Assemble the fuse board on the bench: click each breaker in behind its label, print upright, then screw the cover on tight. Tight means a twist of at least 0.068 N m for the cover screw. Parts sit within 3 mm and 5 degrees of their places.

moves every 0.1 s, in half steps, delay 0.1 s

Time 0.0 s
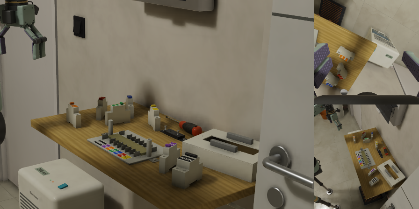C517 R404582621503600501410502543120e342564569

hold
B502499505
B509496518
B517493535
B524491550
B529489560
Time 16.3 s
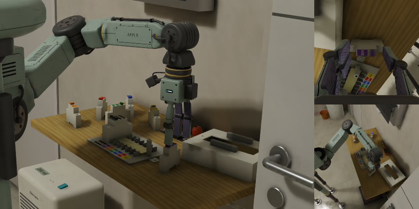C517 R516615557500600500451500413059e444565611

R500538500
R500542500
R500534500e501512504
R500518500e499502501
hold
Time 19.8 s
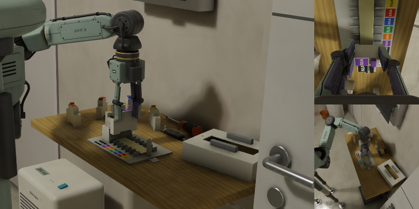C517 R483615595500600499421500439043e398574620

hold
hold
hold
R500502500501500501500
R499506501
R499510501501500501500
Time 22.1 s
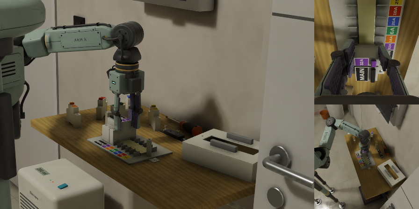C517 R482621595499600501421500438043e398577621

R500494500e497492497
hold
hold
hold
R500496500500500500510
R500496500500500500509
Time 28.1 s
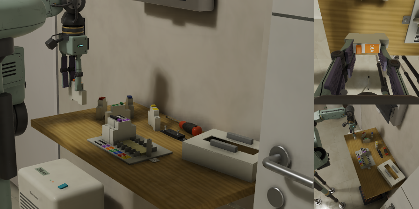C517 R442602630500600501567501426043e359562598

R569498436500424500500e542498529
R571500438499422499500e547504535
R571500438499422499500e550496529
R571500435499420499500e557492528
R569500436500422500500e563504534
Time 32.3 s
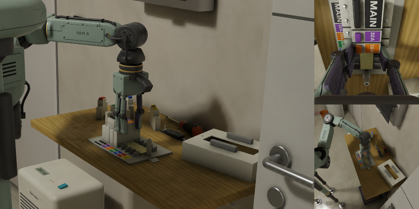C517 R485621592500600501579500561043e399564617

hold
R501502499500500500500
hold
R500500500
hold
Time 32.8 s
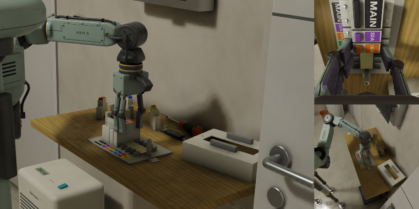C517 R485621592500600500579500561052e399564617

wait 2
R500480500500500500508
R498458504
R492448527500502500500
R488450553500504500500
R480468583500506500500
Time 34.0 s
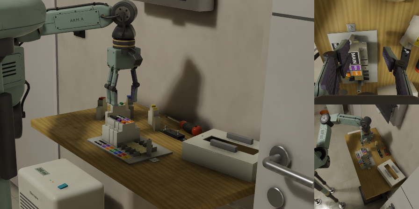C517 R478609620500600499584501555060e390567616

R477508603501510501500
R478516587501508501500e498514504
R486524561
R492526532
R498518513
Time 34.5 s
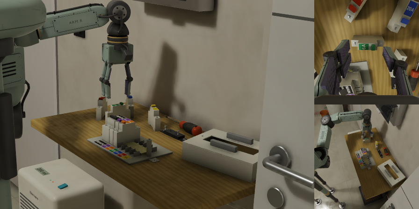C517 R472612644500600499588501548060e389573618

hold
hold
hold
R500520497
R499538496
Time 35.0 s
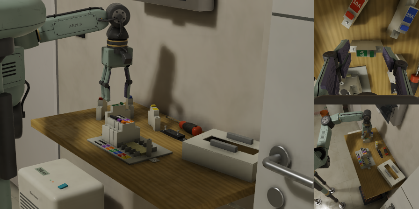C517 R472614645500600500588500548060e388574618

R500542497
R501534499
R500518500
hold
hold
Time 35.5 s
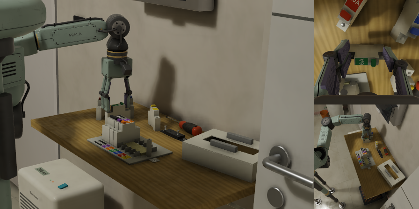C517 R472623645499600500588500548060e387578619

R501500499500500497472
hold
R500500500500500500500
hold
hold
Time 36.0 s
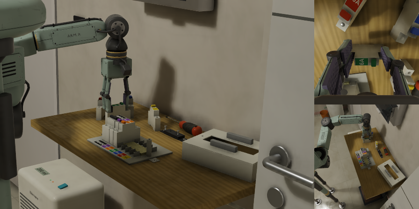C517 R472623645500600500588500548048e387579619

hold
hold
hold
hold
hold
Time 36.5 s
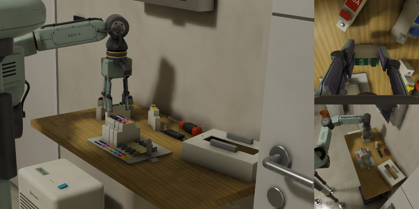C517 R472623645500600500588500548043e387579619

R500484500e502482496
R500462500e503476494
R500432500e510468493
R502414496500506500500e514460492
R505418482500530500500e516466493
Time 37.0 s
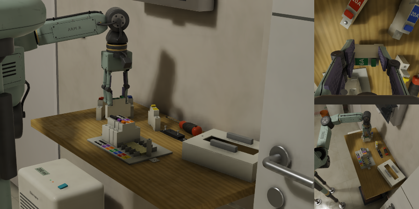C517 R472615645500600500588500548043e388574618

R511436465500558500500e514480497
R514466454500574500500e511494500
R515484449500582500500e507484496
R515496449500584500500e504488496
R514498451500584500500e510504504
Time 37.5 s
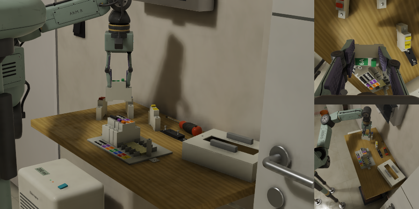C517 R475601636500600500600500498043e391568617

R515498452500584500500e510506504
R517500451500582500500e507490499
R515500449500582500500e510496502
R514498448500584500500e515512507
R515500449499584501500e513500502
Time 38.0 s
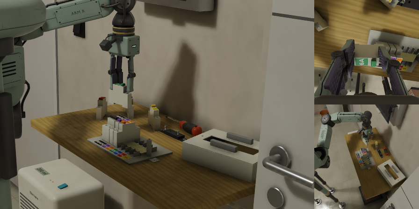C517 R479601622500600501570500429043e392568617

R515500452499582501500e513490499
R515498449499584499500e518502505
R515498449499584499500e518502505
R515500452500584500500e520494500
R515500449500584500500e525506506
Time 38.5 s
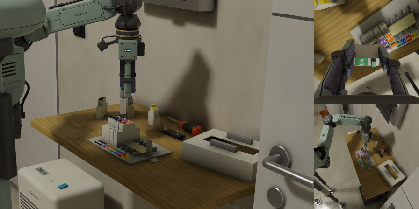C517 R483601609501600500500500400043e397568618

R515498449500584500500e528506506
R517500448500582500500e524490499
R520506434499570501500e531492501
R521518424499556501500e542506507
R514548448500534500500e525526512
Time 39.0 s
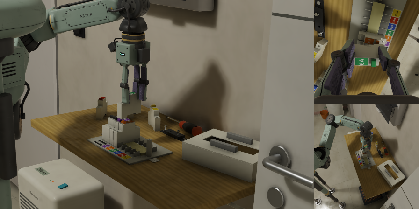C517 R487602594500600500432500427043e404567619

R502574482e501538513
R496568501e487538512
R496546504e489526508
R499520501e494508503
R500506500500500500500
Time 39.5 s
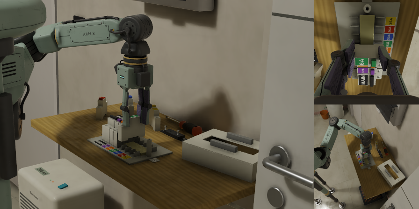C517 R489616588501600499422500438043e406575621

hold
hold
R499500501
R499504501
R500510500501500501500
R500516500
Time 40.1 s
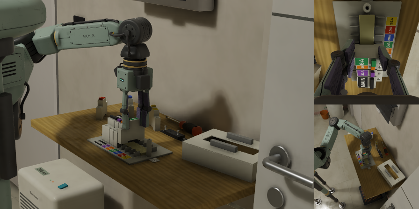C517 R488617588501600499421500438043e406575621

R500516500
R500512500
R500506500
hold
hold
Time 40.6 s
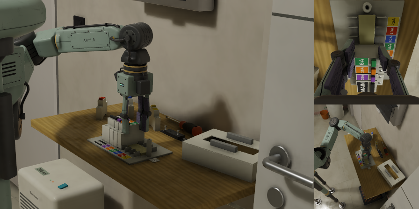C517 R489621588500600500421500438043e407576622

R500510500
R500518500
R500526500
R500532500
hold
hold
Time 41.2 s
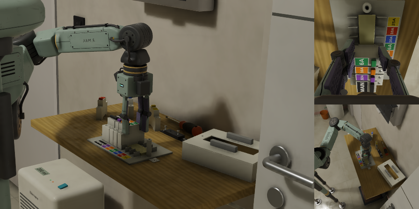C517 R488621588500600501422501438043e407576622

R500520500
R500512500
R500502500
R500496500
R500494500
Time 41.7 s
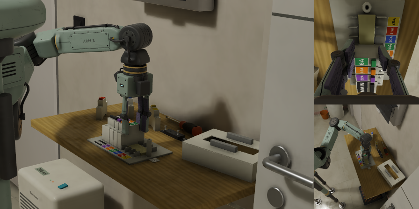C517 R488621588500600501422500438043e407577622

hold
hold
R500496500497500500510e496494498
R500498500497500500509
hold
hold
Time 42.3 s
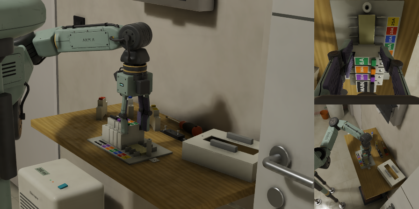C517 R488620588500600500422500438052e406576622

hold
R500500500
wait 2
R500480500500500500508
R500460503
R498448524501494499500
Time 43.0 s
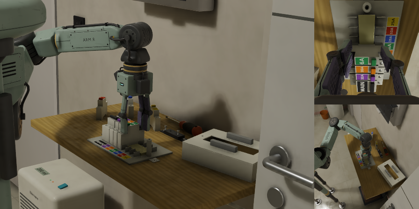C517 R488619588500600499422500438052e406576621

R495450552503486497500
R494468580503472494500e468486492
R494488600503460494500e458492493
R493500609504452493500e459500495
R492502607506450492500e465504495
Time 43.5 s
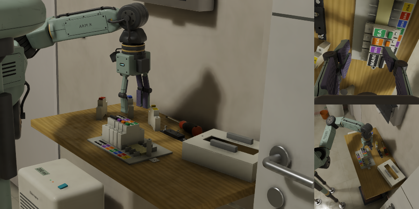C517 R487609604503600501435503424060e400572620

R491500609504450490500e468504495
R492500610503450489500e473502495
R492500610503448489500e480502497
R492502610503448489500e487504498
R492502607502450487500e493506501
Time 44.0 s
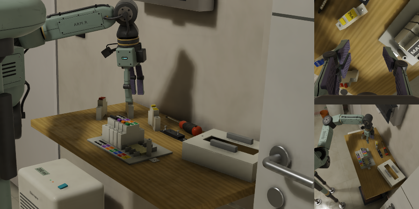C517 R485609633510599507477509403060e392573619

R493502606502452487500e500508503
R495504599502460490500e506508503
R498508590502470490500e511512506
R500514564502484496500e510510504
R501518535501494499500
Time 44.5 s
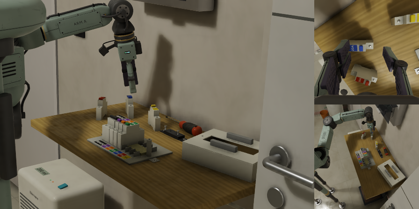C517 R483610660516598512517509402060e393575620

R504512516
hold
hold
hold
hold
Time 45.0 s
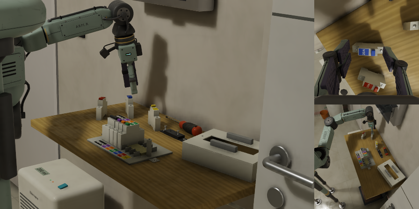C517 R483612665516598513520509402060e394577620

R504514502496502507500
R507528504490502513500
R508540503485502519500
R504542502483500522500
R503534500487500518500
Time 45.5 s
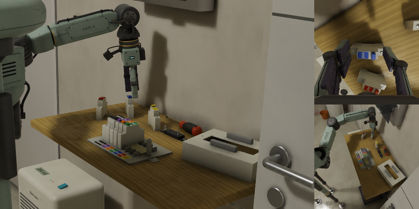C517 R484618666508599506518505402060e401578622

R500524500
R500512500
hold
R500500500500500500500
R500500500500500500472
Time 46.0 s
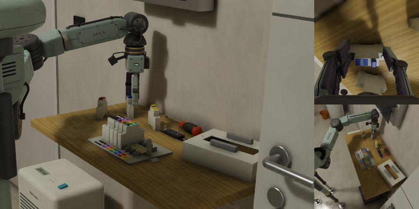C517 R485623666500600500518500402060e407580623

hold
hold
hold
hold
hold
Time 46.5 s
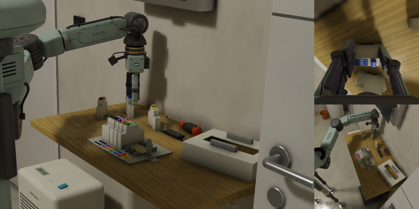C517 R485623666500600500518500402043e407580623

hold
hold
hold
hold
R500488500504500493500e483490497
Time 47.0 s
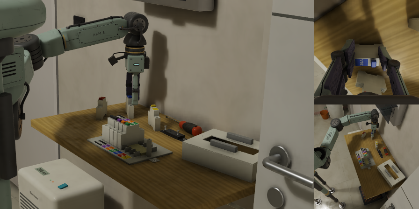C517 R485623666500600500518500402043e407580623

R501474501512500486500
R501444501520500475500
R501422499525502468500
R502412482520506472500e440476483
R505422459513512485500e462470484
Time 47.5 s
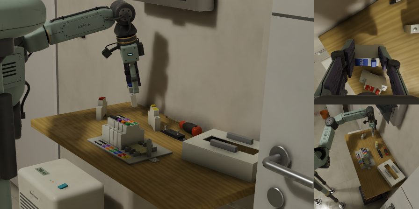C517 R485610666519597516518512402043e396577621

R509450431508526500500e483474488
R509480408504536513500e500480494
R508496395495542521500e514482497
R509500391491546525500e531482501
R509502391488546528500e544482502
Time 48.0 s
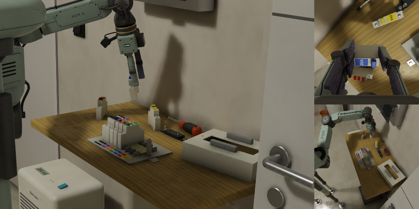C517 R487601644518598513488515402043e391570618

R508500393487546527500e548486504
R510500388487548524500e545492504
R509500394488546517500e540496504
R511500393493546510500e531500504
R509500394497544503500e527500502
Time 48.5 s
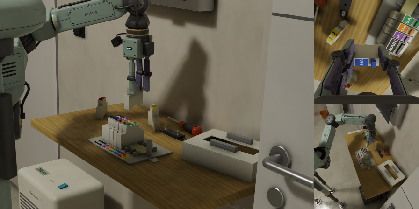C517 R489601615501600500447501415043e402567618

R509500394499544501500e530500502
R509500397497540500500e534498501
R511510398497528500500e534498501
R509526408499516501500e534500501
R503552445e517516506
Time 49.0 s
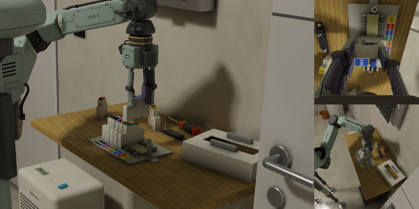C517 R492603587501600500422500437043e410567619

R497572486499502499500e495534513
R494564506e487536512
R497540506e493522507
R499520501e499508501
hold
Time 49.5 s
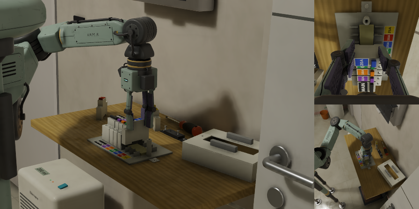C517 R492617584501600499421500439043e410573621

hold
hold
R501502501501500501500
R501504501
R500510500
R500514500
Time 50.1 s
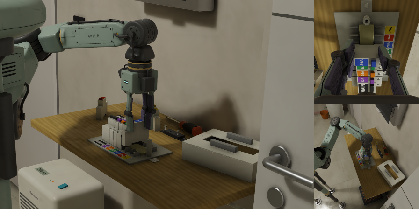C517 R492618584500600500421500439043e411573621

R500516500
R500514500
hold
hold
R500510500
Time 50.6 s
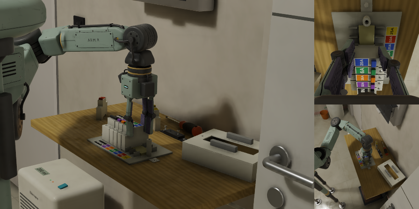C517 R492621584500600500421500439043e411575621

R500520500
R500528500
R500534500499500501500
R500536500
R500532500
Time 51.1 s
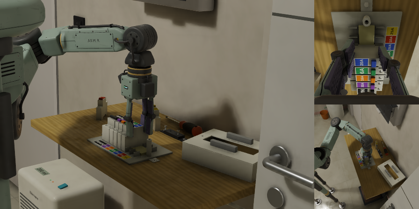C517 R491621584500600501421500439043e411575622

R500524500
R500514500
R500506500
R500498500e496494498
R500496500
hold
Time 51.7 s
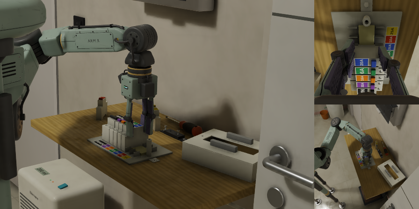C517 R491621584500600500421500439043e411575621

hold
R500498500499500501510
R500498500499500501509
hold
hold
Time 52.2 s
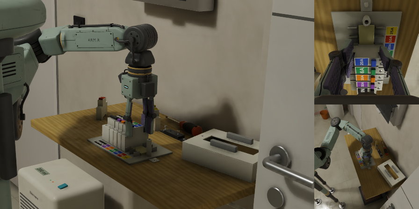C517 R491621584500600500421500439051e411574621

hold
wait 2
R500480500500500500508
R498458504
R490448527501496499500
R479452553500490500500e462486495
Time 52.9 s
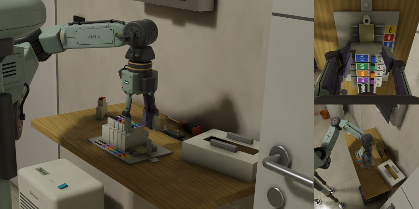C517 R491616584499600500421499439059e411573621

R469470580500480500500e445494495
R463488597500470500500e435504496
R460500602500466500500e439508494
R459502605500464500500e444508493
R458500604501466501500e452502490
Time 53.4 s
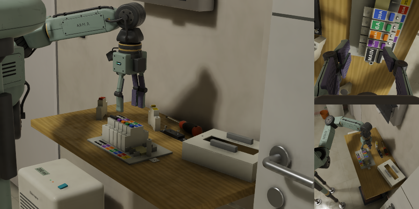C517 R483609605500600499435500424060e397572619

R460500602501466501500e454476481
R458500604501466501500e462472481
R458500607503464500500e471486487
R460500602503464500500e480500494
R459502605503464500500e490504498
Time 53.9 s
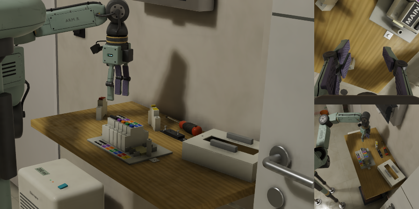C517 R472609633500600499463499407060e386569616

R463508597500472500500e496506501
R467516587500480500500
R478524558503488500500
R489526529
R498518510
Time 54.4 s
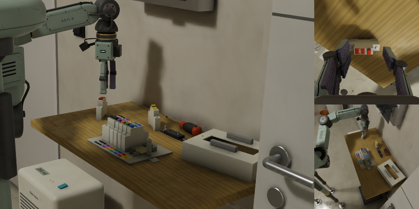C517 R462612657500600499486499401060e384572616

hold
hold
hold
hold
hold
